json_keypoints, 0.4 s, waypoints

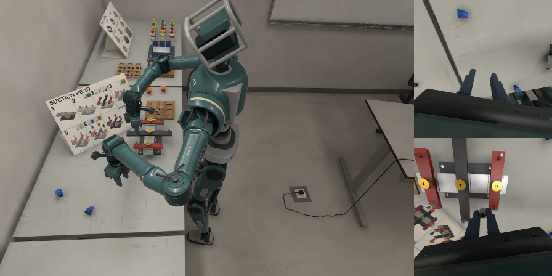R 394 97 998, 0 0 -100, -52 85 0, 15. L 321 412 1040, 0 0 -100, -16 -99 0, 34. Base. Camera -84 974 1970, 9 -69 -72, -97 -21 7
{"right": {"points": [394.3, 97.2, 1117.6, 402.9, 82.0, 997.6, 384.6, 112.1, 997.7]}, "left": {"points": [321.4, 412.5, 1160.3, 316.9, 385.8, 1040.3, 325.7, 439.2, 1040.3]}, "base": [0.0, 0.0, 0.000]}

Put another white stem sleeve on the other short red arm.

{"right": {"points": [392.3, 129.0, 1112.8, 400.4, 116.1, 992.8, 384.1, 142.9, 992.9]}, "left": {"points": [321.4, 412.4, 1160.4, 316.8, 385.6, 1040.4, 325.6, 439.0, 1040.3]}, "base": [0.0, 0.1, 0.000]}
